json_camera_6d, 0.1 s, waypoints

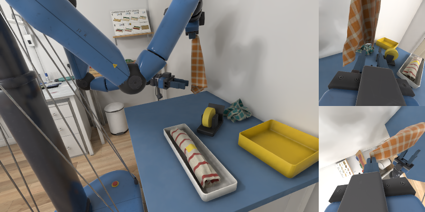R 143 -309 700, 21 16 96, -2 99 -16, 2. L 123 -105 792, 88 22 -43, -48 41 -77, 36. Base. Camera 397, -10 -90 -42
{"right": {"position": [0.143, -0.309, 0.700], "rotation": [0.977, -0.016, -0.210, -0.019, 0.987, -0.162], "gripper": 0.002}, "left": {"position": [0.123, -0.105, 0.792], "rotation": [-0.006, -0.883, -0.468, -0.481, 0.413, -0.773], "gripper": 0.036}, "base": [0.000, 0.000, 0.000]}

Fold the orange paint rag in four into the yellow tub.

{"right": {"position": [0.144, -0.309, 0.700], "rotation": [0.976, -0.019, -0.215, -0.014, 0.988, -0.151], "gripper": 0.000}, "left": {"position": [0.128, -0.106, 0.791], "rotation": [-0.007, -0.884, -0.468, -0.482, 0.413, -0.773], "gripper": 0.036}, "base": [0.000, 0.001, 0.000]}
